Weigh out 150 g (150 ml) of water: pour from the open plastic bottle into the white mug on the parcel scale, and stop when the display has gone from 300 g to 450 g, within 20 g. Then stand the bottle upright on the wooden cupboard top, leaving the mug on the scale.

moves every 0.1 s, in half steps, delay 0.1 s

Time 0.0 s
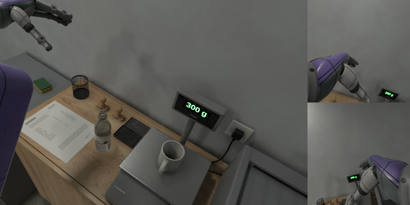C544 R535569259461547579573464558096t515488623i521606624m504606625r487607622e544629189 L448568377587548498485522404096t515512623i521394624m504394625r487393622e367617352

hold
L500510500
L501528502497500497500
L499552504496498495500
L498578507494498493500
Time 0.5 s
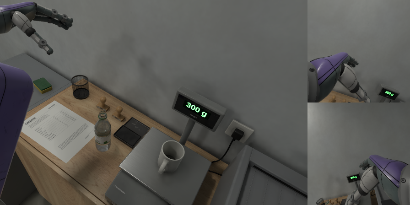C544 R536569258461547579573464558096t515488623i521606624m504606625r487607622e544629189 L448572377588547497486521403096t515512623i521394624m504394625r487393622e365619351

L498596509493498490500
L500604508493498490500
L500610508491498490500e473588449
L500612508491498490500e489596447
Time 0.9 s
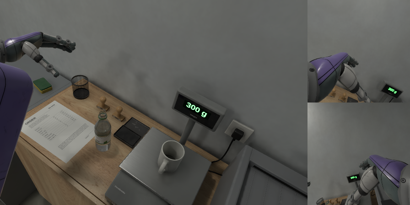C544 R535569259461547579573464558096t515488623i521606624m504606625r487607622e544629189 L448589378591541497489518402096t515512623i521394624m504394625r487393622e356634342

L501614510491498490500
L500612508491498490500
L500610508491498490500
L500612508491498490500
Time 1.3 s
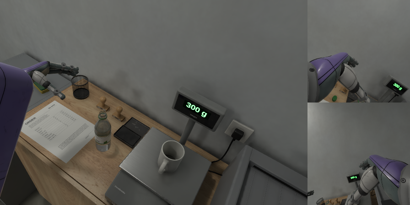C544 R535569259461547579573464558096t515488623i521606624m504606625r487607622e544629189 L448616380595532496492512401096t515512623i521394624m504394625r487393622e355654330

L500610508493498490500
L500610508491498490500
L500608508491498490500
L500612508490498488500
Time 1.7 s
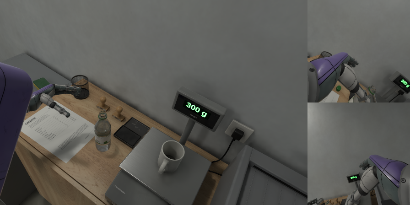C544 R535569259461547579573464558096t515488623i521606624m504606625r487607622e544629189 L448640382597524496494507400096t515512623i521394624m504394625r487393622e356669314

L498604509493498490500
L500602506493498490500
L500584506493498491500
L499556504
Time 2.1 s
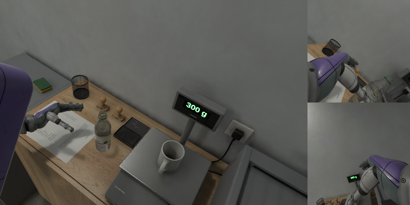C544 R535569259461547579573464558096t515488623i521606624m504606625r487607622e544629189 L448660384599517496495502400096t515512623i521394624m504394625r487393622e357674303

L499532502498500499500
hold
hold
L502500499m500501500r500501500
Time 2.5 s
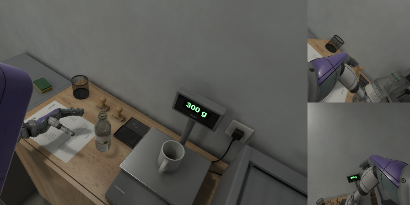C544 R535569259461547579573464558096t515488623i521606624m504606625r487607622e544629189 L448668385599514496496500400096t515512623i521394624m504394625r487393622e357675302

L512508492t500496501i500505501m500505500r500505500
L527516484r500505500
L548524478t500496501i500505501m500505500r500505500e541530484
L568528477t500495500i500504500m500505500r500505500
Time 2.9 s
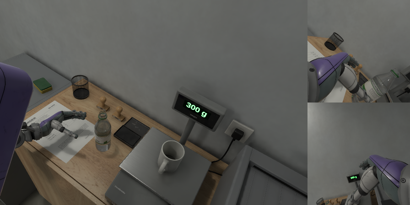C544 R535569259461547579573464558096t515488623i521606624m504606625r487607622e544629189 L452670382599514496496500400095t515508624i521399625m504398625r488398622e359677301

L581524479t500491502i500504501m500502500
L582518488t500498500i500501500m500502500r500502500
L571514493t500494501i500503500m500502500
L559510496t500486501i500508501m500505500
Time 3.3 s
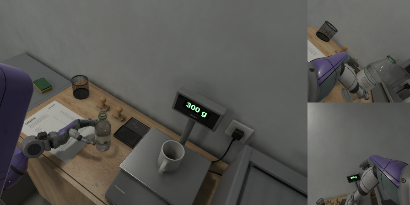C544 R535569259461547579573464558096t515488623i521606624m504606625r487607622e545629189 L469675379599514496496500400085t515502625i521403626m504402625r488402622e374684298

L547508497t499500500i500499500m500501500
L541506497t500506499m500499500
L531504498i500496499
L525504499
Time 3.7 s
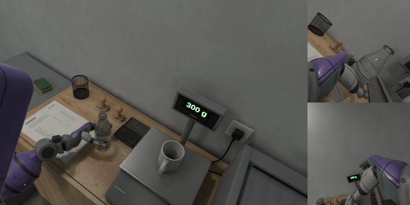C544 R535569259461547579573464558096t515488623i521606624m504606625r487607622e545629189 L479676378599514496496500400082t515501625i521403626m504404625r488402622e385687298

L515502500
hold
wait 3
Lt500497500i500505500m500505500r500505500
hold
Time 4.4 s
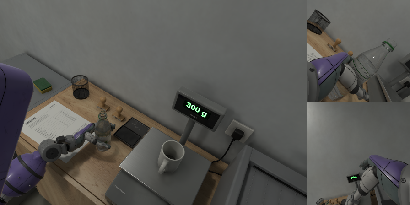C544 R535569259461547579573464558096t515488623i521606624m504606625r487607622e545629189 L482677378599514496496500400085t515503625i521404626m504403625r488402622e388687298

Lt500497500i500504500m500505500r500505500
Lt500497500i500504500m500505500r500505500
Lt500497500i500504500m500505500r500505500
Lt500497500i500504500m500505500r500505500
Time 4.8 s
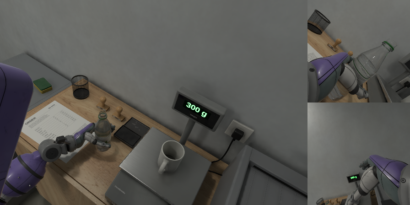C544 R535569259461547579573464558096t515488623i521606624m504606625r487607622e545629189 L482677378599514496496500400073t515498625i521410626m504410625r488410622e388687298

Lt500497500i500504500m500505500r500505500
Li500504500m500505500r500505500
Lt500497500i500505500m500505500r500505500
Li500505500m500505500r500505500
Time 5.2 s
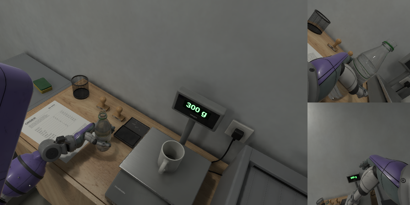C544 R535569259461547579573464558096t515488623i521606624m504606625r487607622e545629189 L482677378599514496496500400064t515495625i521415625m504417625r488416622e388687298

Lt500497500i500505500m500505500r500505500
Lt500497500i500505500m500505500r500505500
Lt500497500i500505500m500505500r500505500
Lt500497500i500505500m500505500r500505500
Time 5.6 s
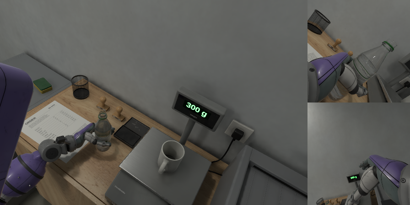C544 R535569259461547579573464558096t515488623i521606624m504606625r487607622e545629189 L482677378599514496496500400055t515492625i521422626m504423625r488422622e388687298

Lt500497500i500505500m500505500r500505500
Lt500496500i500505500m500505500r500505500
Lt500495500i500505500m500505500r500505500
Lt500500499i500506500m500505500r499500500
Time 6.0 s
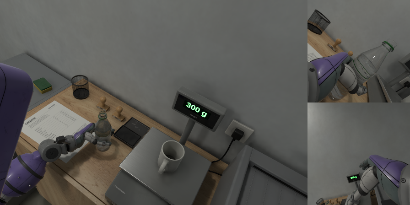C544 R535569259461547579573464558096t515488623i521606624m504606625r487607622e545629189 L482677378599514496496500400045t515488625i521428626m504429625r488428622e388687298

Li501500500m500505500r500499500
Li500499500m500505500r500499500
Lm500505500
Lm500502500
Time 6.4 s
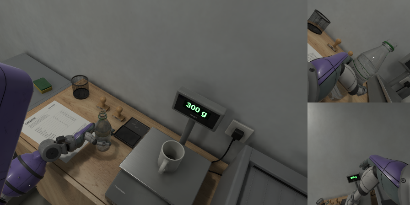C544 R535569259461547579573464558096t515488623i521606624m504606625r487607622e545629189 L482677378599514496496500400042t515489624i521428626m504435626r487428622e388687298

Lt500489500i500506499m500502499r500502500
Lt501480498i500511498m500504498r500503499
Lt501475496i500514497m500506497r500504499
Lt501479496m500507497r500504499
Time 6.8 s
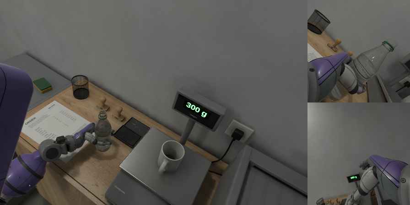C544 R535569258461547579573464558096t515488623i521606624m504606625r487607622e545629189 L482677378599514496496500400034t516482624i521432625m504436625r487429621e388687298

Lt501483497m500507497
Li499511497m500507497r500504499
L500490500
L500474500
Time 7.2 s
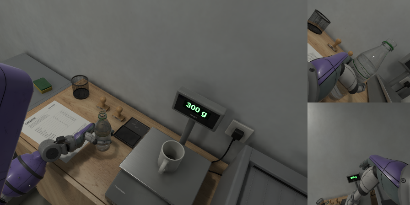C544 R535569259461547579573464558096t515488623i521606624m504606625r487607622e545629189 L482677378599514496496500400029t515479623i521433624m504437625r487430621e388687298

L500446500e511498509
L504418499e514496521
L510402497504496505500e521492531
L515396494508492512500e532490539
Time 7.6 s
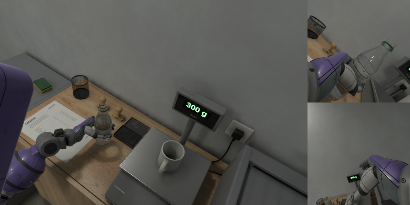C544 R535569259461547579573464558096t515488623i521606624m504606625r487607622e545629189 L482664378599515496496500400029t515479623i520434624m504437625r487430621e390687300

L521402492514488519500e534486547
L523428492517486524500e535486544
L522448490520484528500e528484542
L524462489523484529500e529484536
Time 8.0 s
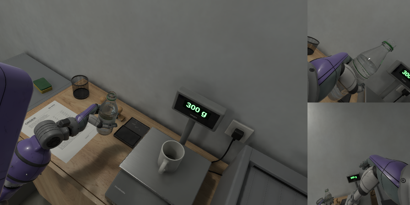C544 R535569259461547579573464558096t515488623i521606624m504606625r487607622e544629189 L487646377595529508505510401029t515479623i520434624m504437625r487430621e397685309

L526472489525486528500e526484532
L528482488524488527500e520484534
L530490490525488528500e522486527
L530496489524490527500e526486520
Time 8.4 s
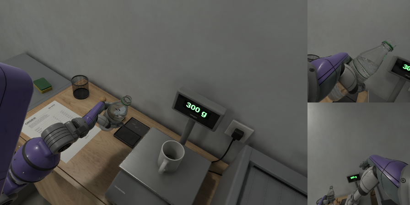C544 R536569259461547579573464558096t515488623i521606624m504606625r487607622e544629189 L492642375586545525512530405029t515479623i520434624m504437625r487430621e403681316

L534498486524490527500e520482528
L536504486525490528500e520482526
L538510487525492528500e522480525
L544514486525496528500e518478528
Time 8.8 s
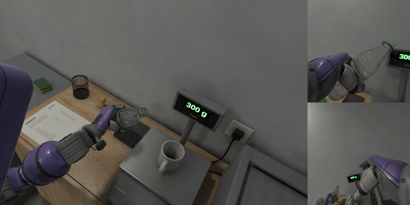C544 R535569259461547579573464558096t515488623i521606624m504606625r487607622e544629189 L498643373575554539511547412029t515480623i520434624m504437625r487430621e408678321

L546520485523496529500e525480522
L551526482521498530500e529478523
L551530482517500524500e529478521
L540524489511500518500i500509498r501504499e524486510
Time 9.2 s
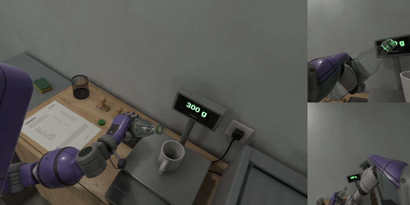C544 R536569259461547579573464558096t515488623i521606624m504606625r487607622e544629189 L509649370559561552500564424029t515480623i520434624m504437625r487430621e414673326

L527516492505500511500t501480497i500511498m500507498r501502500e519492501
L511504495e508498500
hold
Lt501479496i500513497m501508497r500503499
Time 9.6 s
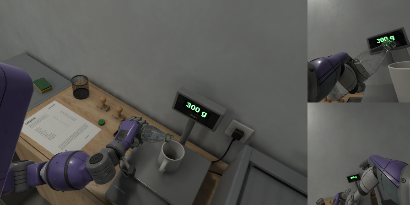C544 R536569259461547579573464558096t515488623i521606624m504606625r487607622e544629189 L514652369555563555496567426030t515480623i521433625m503437625r488430622e418671327

L498498501
hold
hold
hold
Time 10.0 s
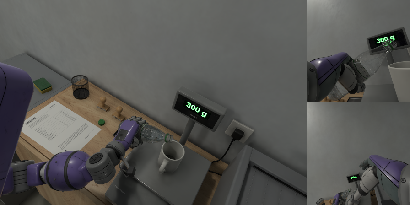C544 R536569259461547579573464558096t515488623i521606624m504606625r487607622e545629189 L514652369555563555496567426029t515479623i521434624m504438625r488430621e418671327

hold
hold
hold
hold
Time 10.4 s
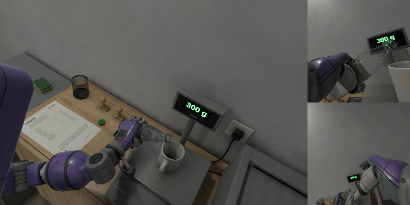C544 R535569259461547579573464558096t515488623i521606624m504606625r487607622e545629189 L514652369555563555496567426029t515479623i521434624m504438625r488430621e418671327

hold
L497496503507500510500
L492492508514500521500
L493484510515500525500
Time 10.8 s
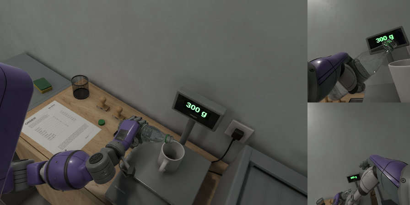C544 R536569259461547579573464558096t515488623i521606624m504606625r487607622e545629189 L513652369552564557493570429029t515479623i521434624m504438625r488430621e417671328

L494478510513500525500
L496480507510498520500
L498484507508498512500
L499488504507500510500
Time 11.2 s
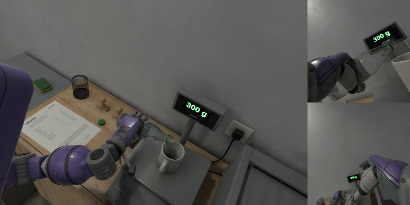C544 R536569259461547579573464558096t515488623i521606624m504606625r487607622e544629189 L512648372541565563482574435029t515479623i521434624m504438625r488430621e418667331

L498488501505500511500e501486512
L498488499505500509500e501486512
L498488501504500507500
L498490501504500507500
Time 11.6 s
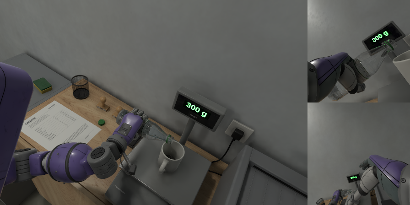C544 R535569259461547579573464558096t515488623i521606624m504606625r487607622e544629189 L511646372537565566477576439029t515479623i521434624m504438625r488430621e419665334

L500490500505500509500
L499490498504500507500
L499490498504500505500
L500490500504500505500
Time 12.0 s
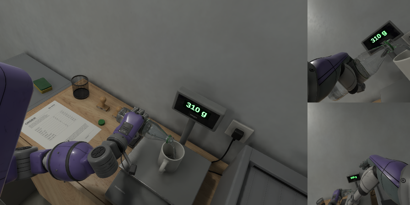C544 R536569259461547579573464558096t515488623i521606624m504606625r487607622e544629189 L511644372533565569473576441029t515479623i521434624m504438625r488430621e419663335

L500492500502500506500
L499494498501500504500
L499496498501500504500
hold
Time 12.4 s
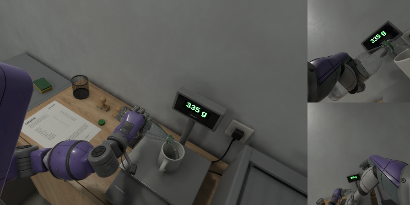C544 R536569259461547579573464558096t515488623i521606624m504606625r487607622e544629189 L511643372531564570470576443029t515479623i521434624m504438625r488430621e420662335

L500498500500500500500
hold
hold
hold
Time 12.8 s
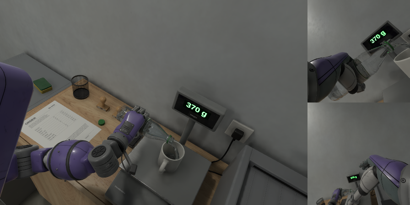C544 R535569259461547579573464558096t515488623i521606624m504606625r487607622e544629189 L511643373531564570470577443029t515479623i521434624m504438625r488430621e420662336

hold
hold
hold
hold
